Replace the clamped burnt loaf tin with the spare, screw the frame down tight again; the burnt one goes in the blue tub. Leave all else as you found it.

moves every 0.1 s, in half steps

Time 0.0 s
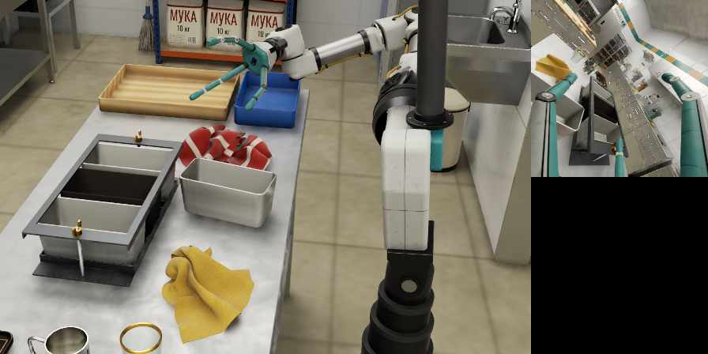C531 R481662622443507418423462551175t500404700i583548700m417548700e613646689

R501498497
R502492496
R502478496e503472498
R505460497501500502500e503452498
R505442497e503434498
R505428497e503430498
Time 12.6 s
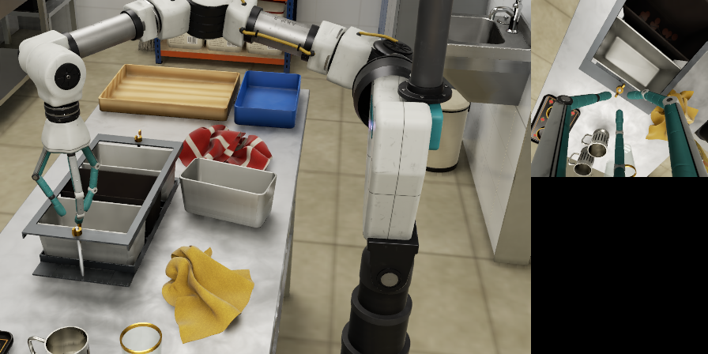C531 R418690528500600500600500494036t500475699i521512700m479512700e478609594

hold
hold
hold
hold
hold
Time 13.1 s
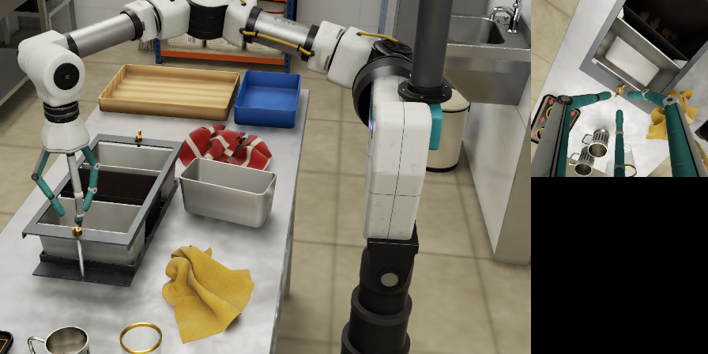C531 R418690528500600500600500494037t500475700i521512700m478512700e478609593

R503520498t500505500i495497500m505497500
R504542500
R504556500t500501500i498499500m502499500
R503552501500492500500t500509497i488493496m512493496
R506536501500458500500t500501500i499500500m501500500
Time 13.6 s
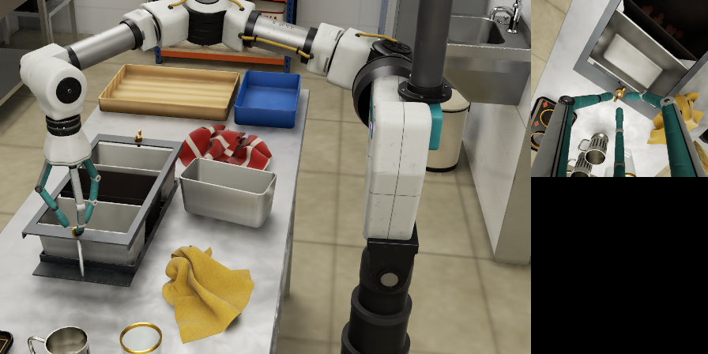C531 R419698528500600500600500495023t500481699i515509699m485509699e478613594

R507518503501420502500i502501501
R509506503501400502500
R509500503500398500500
R507498503500408500500m499500500
R505498504500416500500
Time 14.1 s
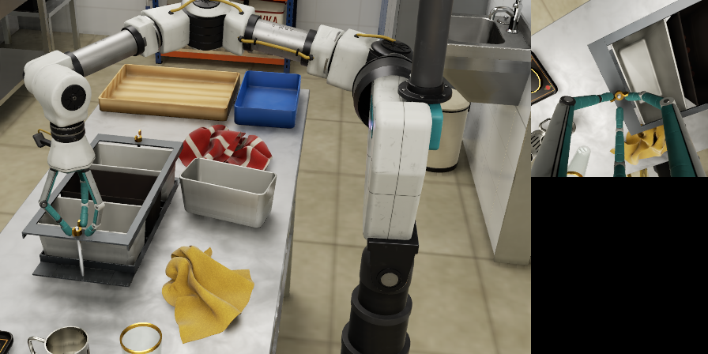C531 R420700529500600500585500553026t500479700i516510700m484510700e478616596

R504498502500420500500t500501500
R503498505500420500500t500502500
R503498505500418500500
R502498506500412500500
R500498504500400500500i502498499
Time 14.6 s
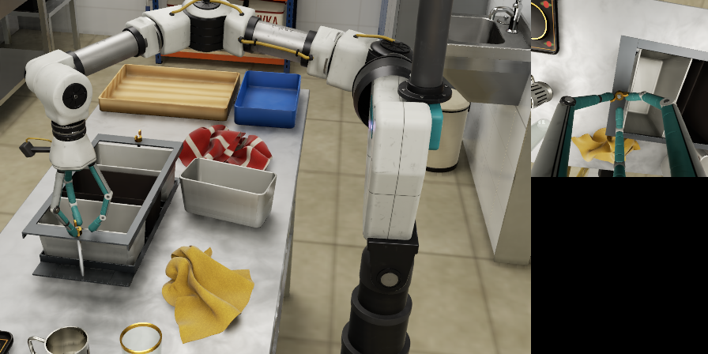C531 R420700530500600500542500591026t500480700i516511700m483510700e478618597

R499498506500386500500t500502499
R497498507500374500500e499508503
R497498507500372500500
R498498504500406500500
R498498501501446502500i501498501
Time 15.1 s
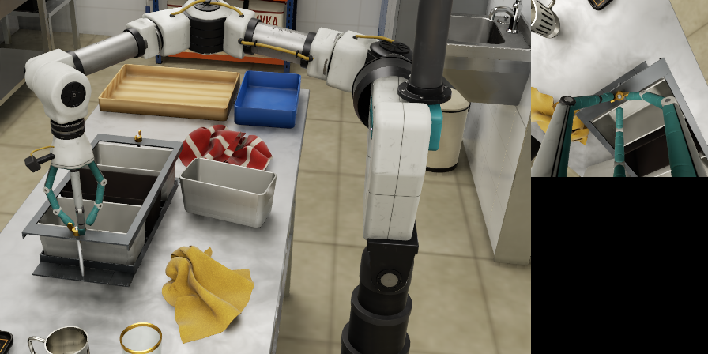C531 R419700532500600500463500593026t500480699i517510699m483510700e478619598

hold
Ri500499501
R502498499500498500500
hold
hold
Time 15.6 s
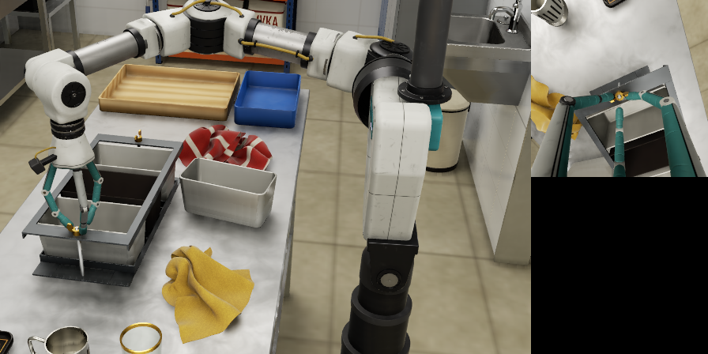C531 R419700532500600500454500589026t500480699i517509700m483510700e478619598

Rt500496500i505502500m495503500
Rt500488500i512506499m490506500
R503496498t500485500i512507499m490506500
R502496496t500491500i509506500
Rt500498500i503502500
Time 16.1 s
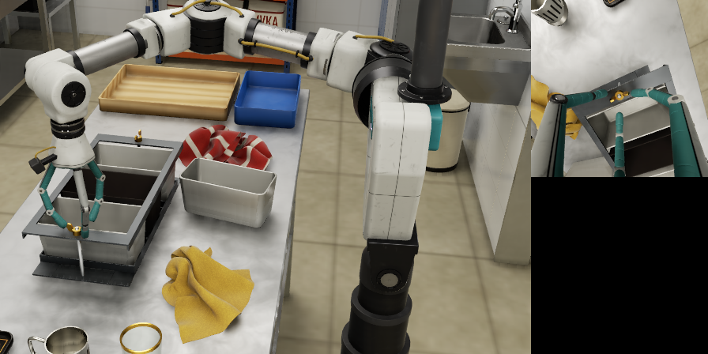C531 R419700532500600500454500589053t500466699i529516699m473516700e478619598

Rt500502500i499500500
hold
R503496498
R498496501
R492496505
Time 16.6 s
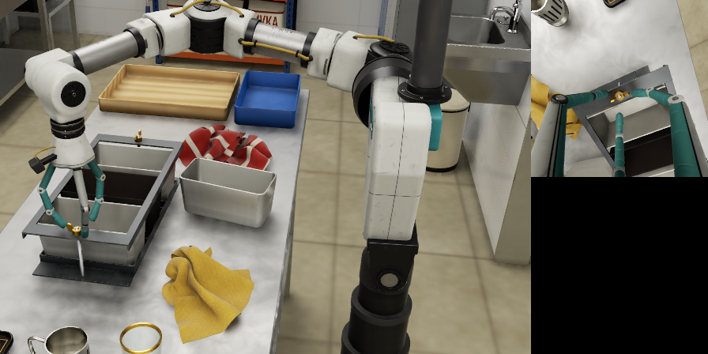C531 R419700532500600500454500589052t500468699i529516699m472516700e478619598

R492496517
R503498527
R509498537
R504496543
R492496543
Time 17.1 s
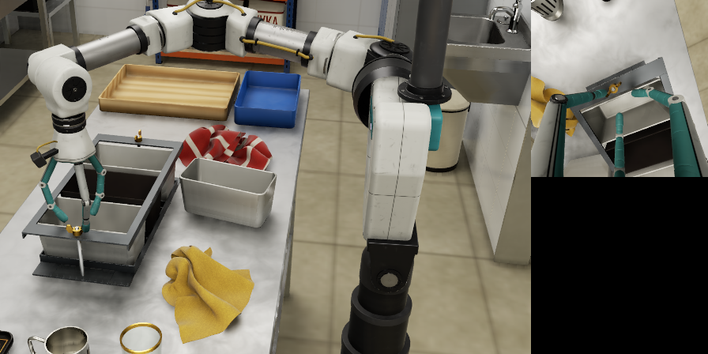C531 R418700537500600500454500589053t500466700i529516699m472516700e479619602

R476498537
R465498523t500504499
R457498507
R457498489t500505499
R464498471t500504500
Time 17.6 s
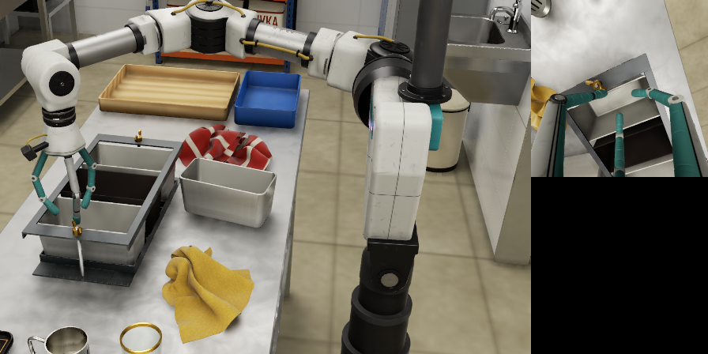C531 R412700542500600500454500589052t500468699i529516699m472516700e479621601

R477498457t500503500
R492496451
R510496453t500498501
R528496458t500496501
R539496472t500494501
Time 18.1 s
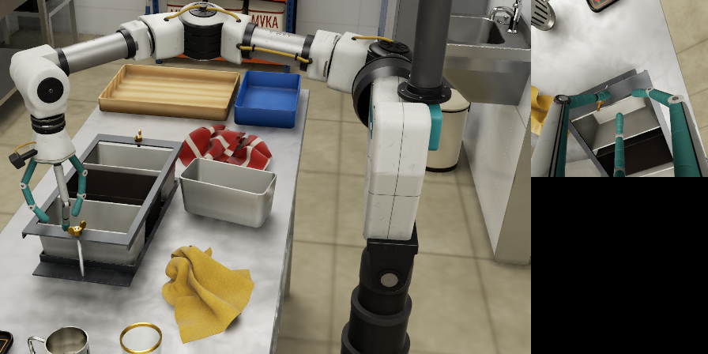C531 R410700534500600500454500589048t500473699i529516699m472516700e476621594

R548498486t500493501
R547498506t500493501
R543498522t500494501
R530498535
R514498543t500499500
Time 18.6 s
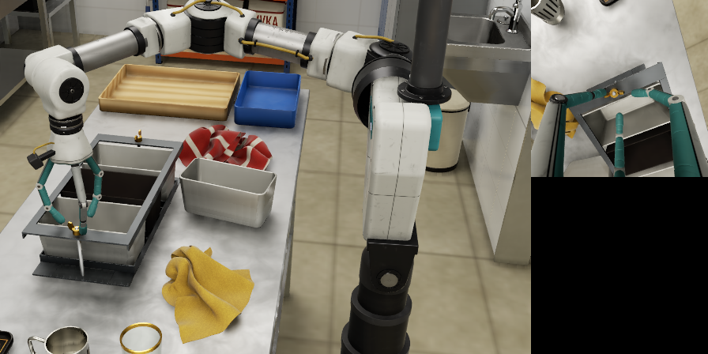C531 R418700535500600500454500589055t500464700i529516699m472516700e479620601

R495498544
R477498538t500503499
R467498526t500505499
R459496510t500507499
R457496492t500508499
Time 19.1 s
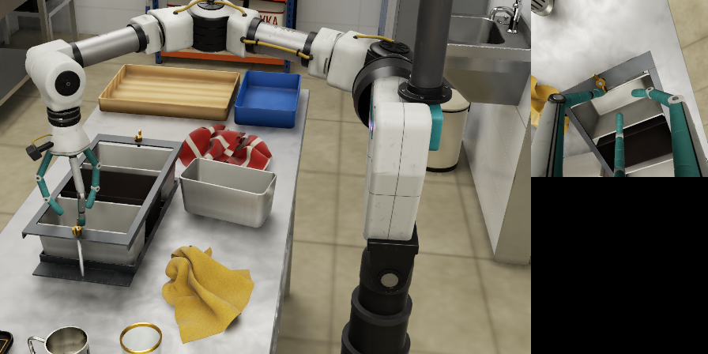C531 R414700542500600500454500589055t500463700i529516699m472516700e479620603

R462496474t500507499
R474498460
R490498452e486500457
R508496450e493494471
R525496458t500497501
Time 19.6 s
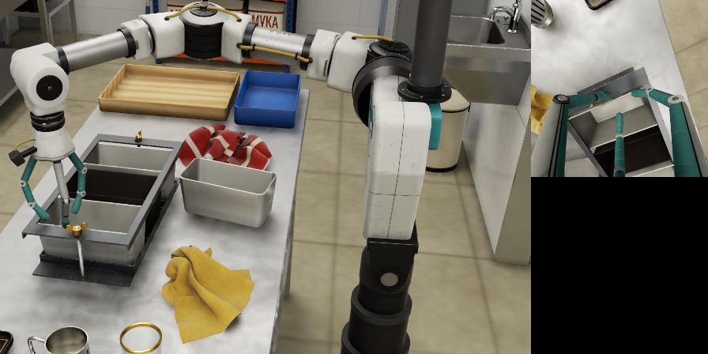C531 R409699536500600500454500589048t500473698i529516699m472516700e477621594

R537496469t500495501
R547496484t500493501
R547496503t500493501
R544498520t500494501
R532498534
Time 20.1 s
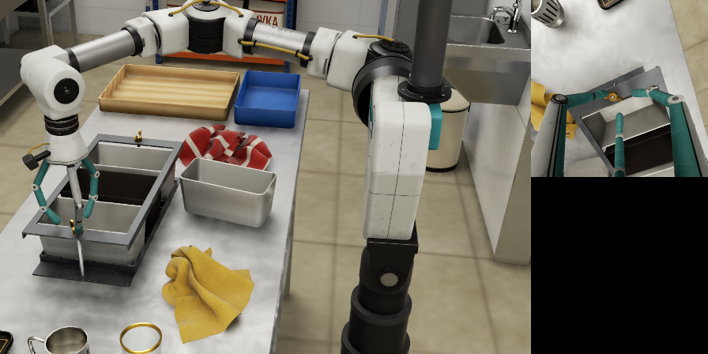C531 R416699534500600500454500589053t500466700i529516699m472516700e478619599

R515498542t500498500
R498498544t500501500
R482498538
R468498528t500505499
R458496513t500506499
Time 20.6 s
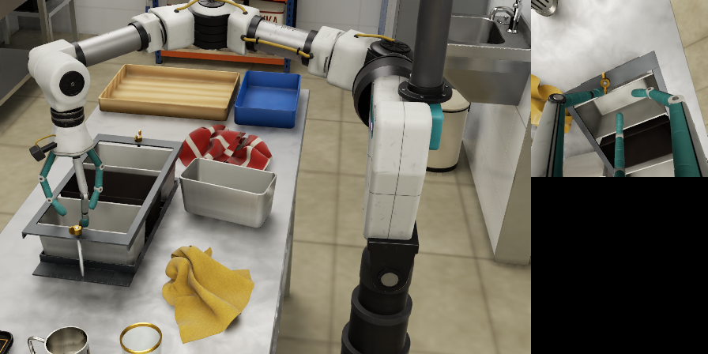C531 R416699542500600500454500589056t500462700i529516699m472516700e480619604

R456496495t500507499
R460496476t500507499
R472498461
R487498451
R506498451
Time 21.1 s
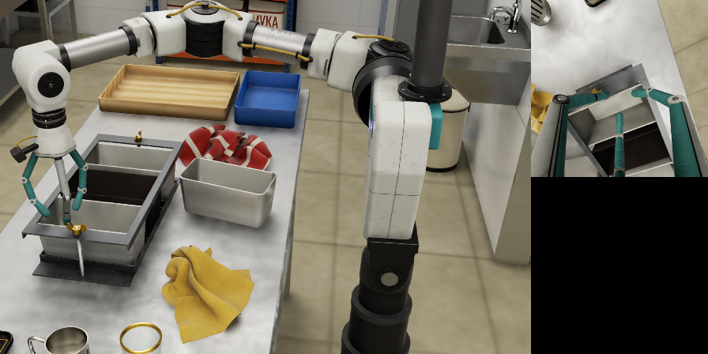C531 R409699538500600500454500589048t500473698i529516699m472516700e477621595

R524496456t500496501
R536496467t500495501
R545496481t500493502
R548498500t500493501
R544498517t500494501
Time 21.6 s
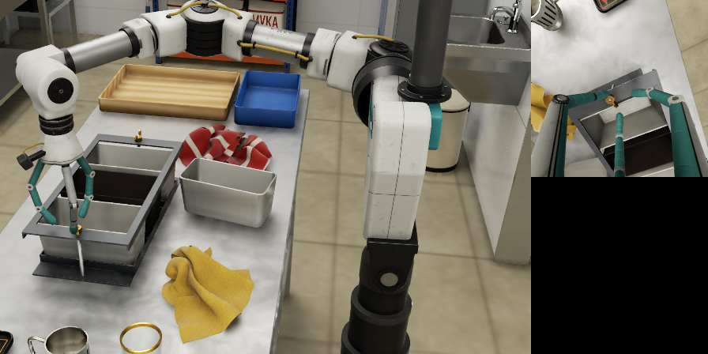C531 R414699533500600500454500589051t500469700i529516699m472516700e477619596

R533498533
R520498542
R500498545
R483498540t500503500
R469498529t500504499
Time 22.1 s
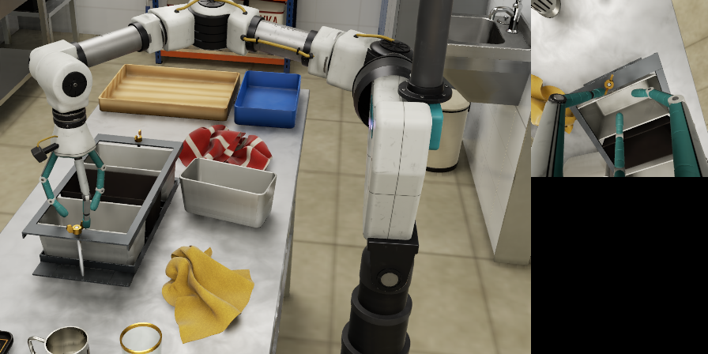C531 R417699540500600500454500589056t500462701i529516699m472516700e480619604

R459498514t500506499
R457498497t500507499
R460496478t500507499
R470496465t500505499
R484496453
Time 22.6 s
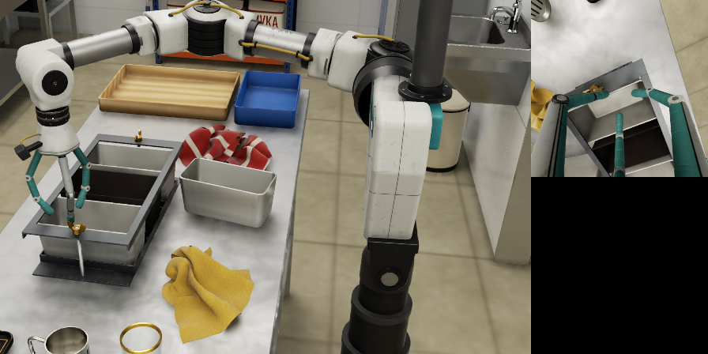C531 R409699540500600500454500589050t500471699i529516699m472516700e478621598

R504496450
R520496454t500497501
R535496466t500495501
R544496479t500493501e506486517
R545502485t500493501e506494520
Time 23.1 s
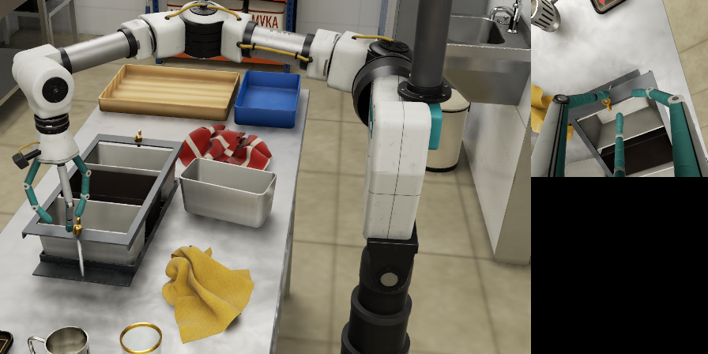C531 R412699533500600500454500589051t500469699i529516699m472516700e477620595

R537510481e502502511
R526514478t500500501e500508500
R515512483t500501500
hold
hold
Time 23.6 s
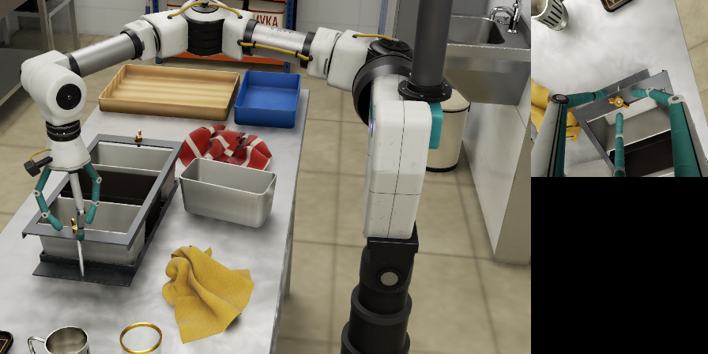C531 R417701530500600500454500589052t500468700i529516699m472516700e477619596

R502500499
hold
hold
hold
hold
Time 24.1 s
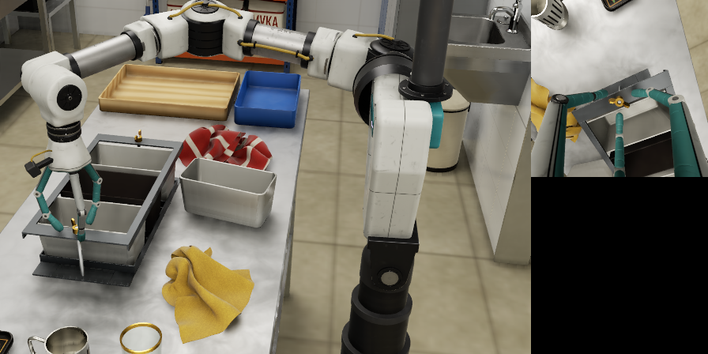C531 R418701530500600500454500589052t500468700i529516699m472516700e477620596

hold
hold
R502498496500532500500t500506500i496498500m505497500
R502498496500560500500t500511500i491495500m510494500
R502498496500558500500t500512500i490494500m511494500
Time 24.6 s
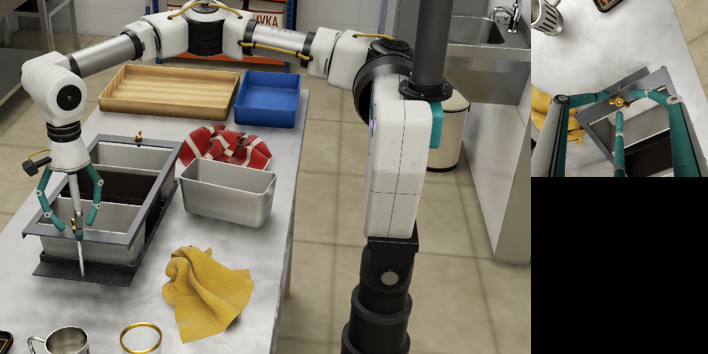C531 R417701530500600500467500594041t500474700i524514699m477513700e477620596

R503498498500536500500t500512500i490494500m511494500
Rt500512500i490494500m510494500
Rt500505500i491495500m505497500
Ri496498500m501499500
Rt500502499i498500499m503498499
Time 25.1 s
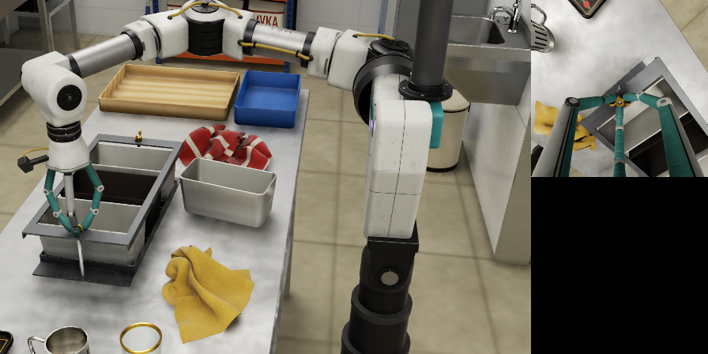C531 R418701530500600500482500598016t500486700i513507700m487507700e477619596

Rt500508497i493497497m510494496
Rt500513495i486493494m516491493
Rt500515495i482490493m519489492
hold
R502496499500486500500t500509497i487494495m513493495
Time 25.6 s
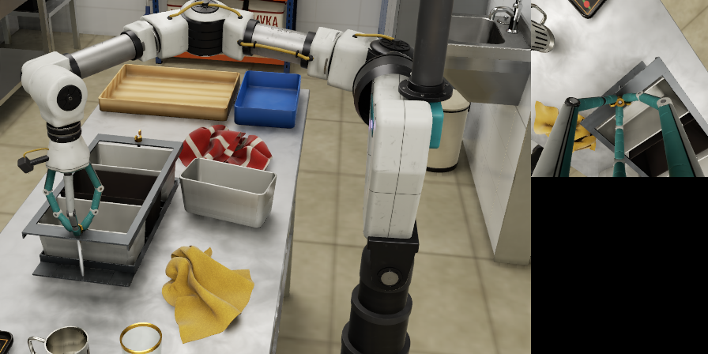C531 R418701530500600500482500598012t500489699i512506699m489506699e477620596

R502496499500460500500
R502494499500440500500
R502492499501436502500
R502488499501450502500
R502484499500470500500
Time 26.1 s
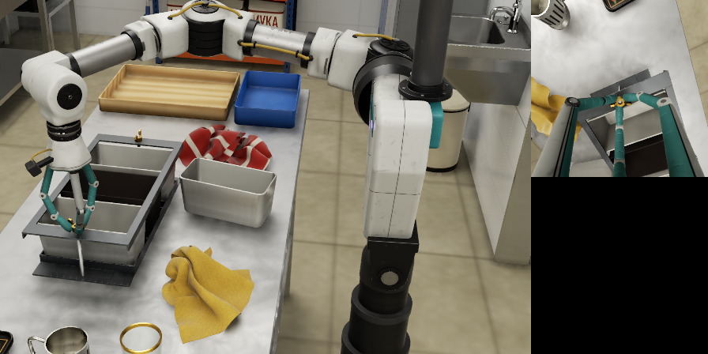C531 R418700530500600500451500587012t500489699i512506699m489506699e477620596

R502482499500486500500
R502482499
R502484499
hold
hold
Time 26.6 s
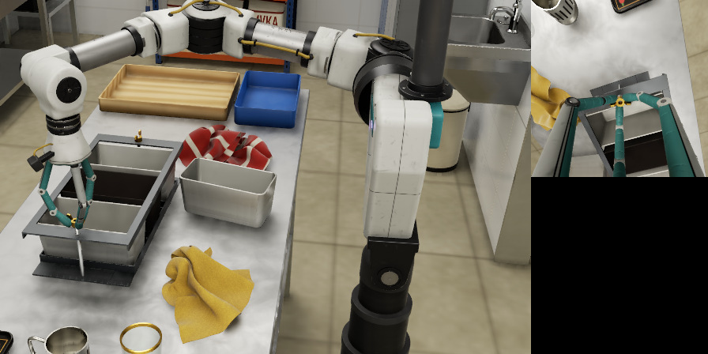C531 R418697530500600500445500584012t500489699i512506699m489506699e477619596

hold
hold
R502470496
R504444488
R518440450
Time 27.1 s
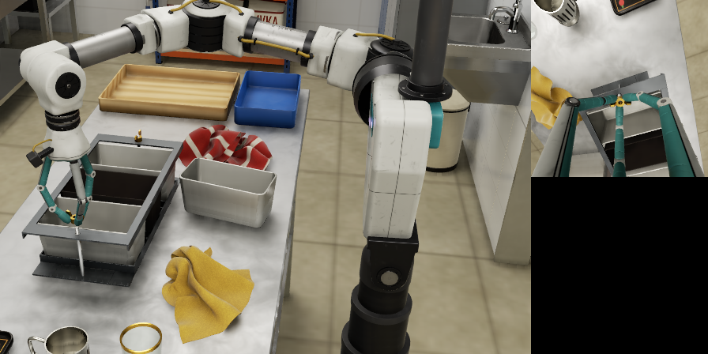C531 R418694530500600500445500584012t500489699i512506699m489506699e478617596

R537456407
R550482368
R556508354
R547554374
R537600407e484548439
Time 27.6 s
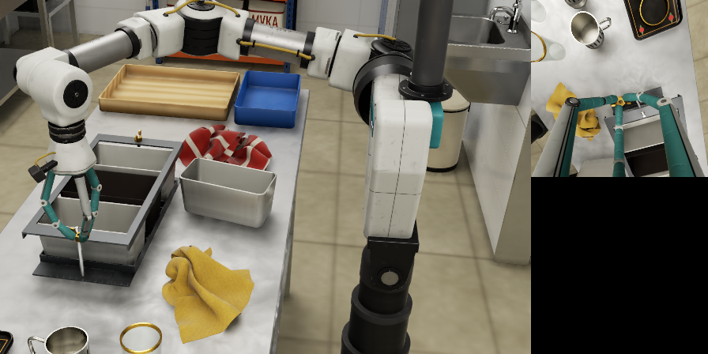C531 R426691507500600500445500584000t500494697i506503697m495503697e475615582

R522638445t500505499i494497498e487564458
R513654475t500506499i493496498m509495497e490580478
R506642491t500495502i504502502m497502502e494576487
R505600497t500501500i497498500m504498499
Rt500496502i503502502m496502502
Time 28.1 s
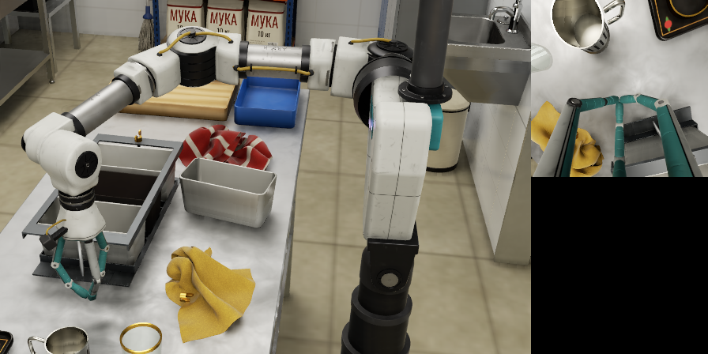C531 R429719500501600500445500584001t500492698i507503698m495503698e473629576

hold
Rm497502501
hold
R503490498t500496500i503502500m497502500
R511468495t500491500i508505500m492505500
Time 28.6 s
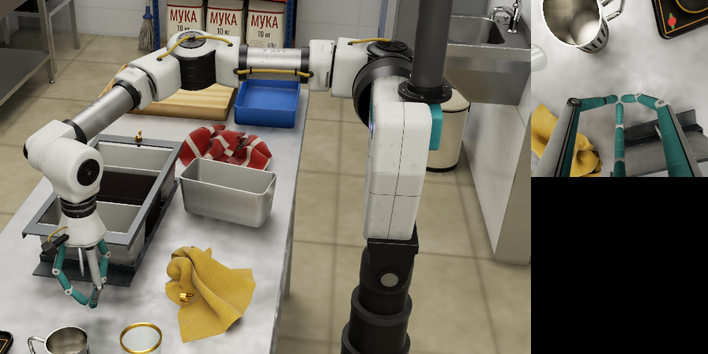C531 R429721500500600500445500584009t500489700i509505699m491505699e473630576

R526442495t500486500i512507500m488507500
R550418501t500484500i514508500m485508500
R578410509i510506500
R608424523
R630448535
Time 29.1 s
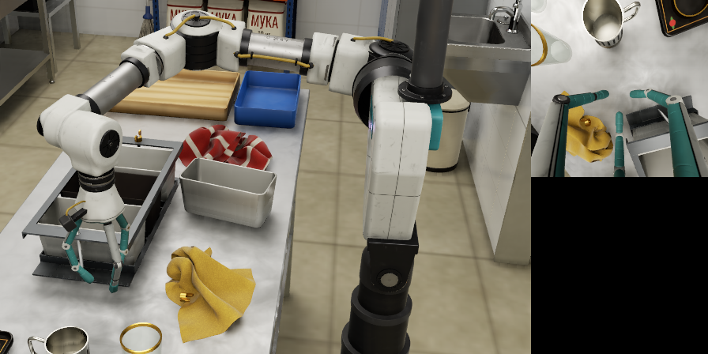C531 R440707502499600499445500584047t500470700i526515699m474515699e474621583

R636472541
R629488541
R606494532
R579498523e512490533
R548498512e507490519
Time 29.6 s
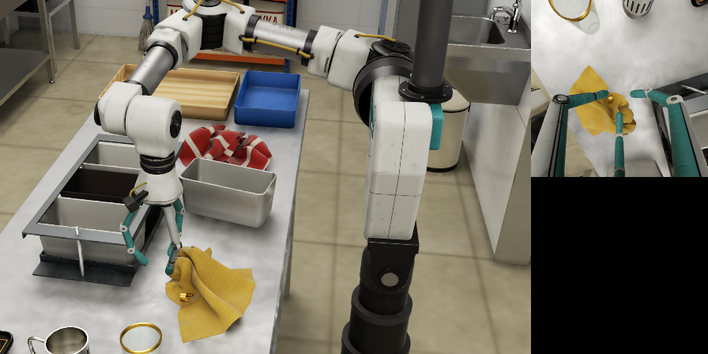C531 R463704510499600499445500584048t500469700i526515699m473515700e478616596

hold
hold
hold
hold
hold
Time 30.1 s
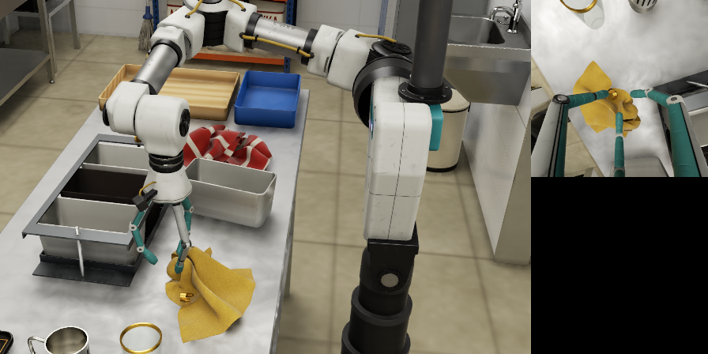C531 R466704510500600500445500584048t500469700i526515699m473515699e478615597

hold
hold
R503508501500490496500t500506500i496498500m505498500
R502516503497480492500
R502528506494464487500t500506500i496497500m504498500
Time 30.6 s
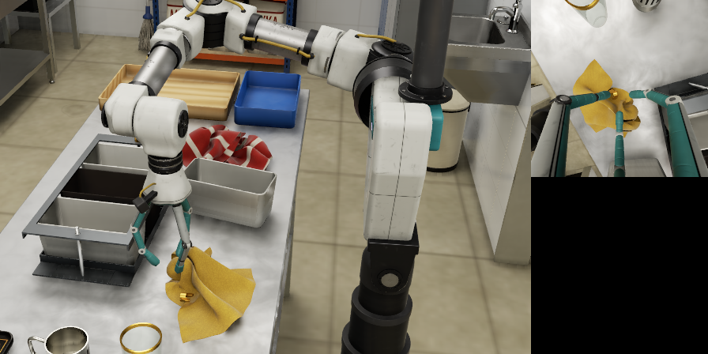C531 R466705511502600499442502581040t500474700i523514699m477513699e478616597

R503536508492454484500t500503500i496497500m503498500
R505544508491446479500t500504499i496498499m504497499
R505548508490442478500t500509497i491495497m510494497
R503548508490442478500t500499500i500500501m501500500
R503544508491446479500t500497501
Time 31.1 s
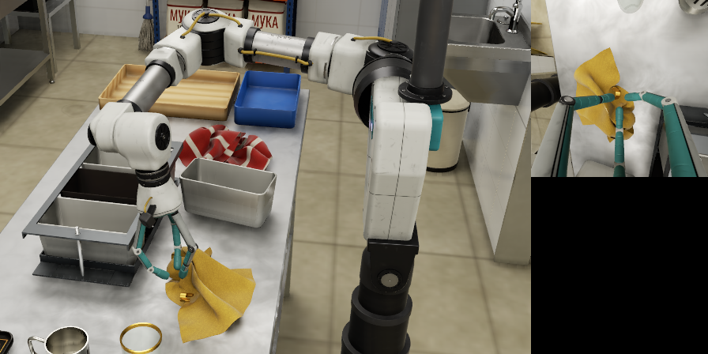C531 R468714513517599497418516555022t500482698i516509698m485509698e478627600

R503536505492456484500i504502502
R504528502494466487500m498501501
R503516501
hold
R502500499500496500500
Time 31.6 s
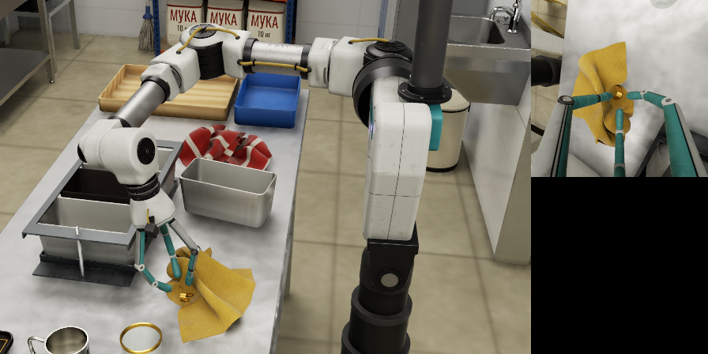C531 R468719514526597497410525534032t500478699i519511700m481512700e477634599

hold
hold
hold
hold
hold
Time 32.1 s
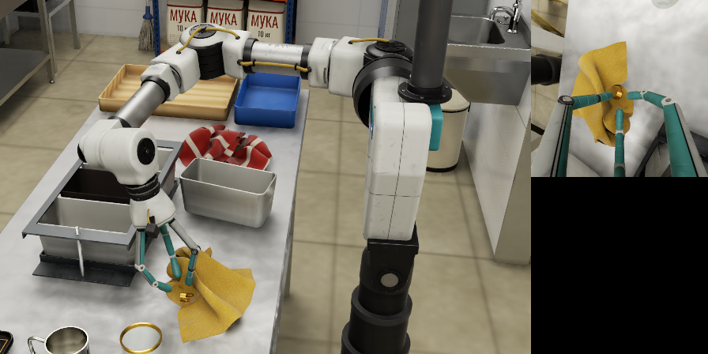C531 R468719514526597498409525533032t500478699i519511700m480512700e477634599

hold
R503502498
R503506498
R503510498
R503512498
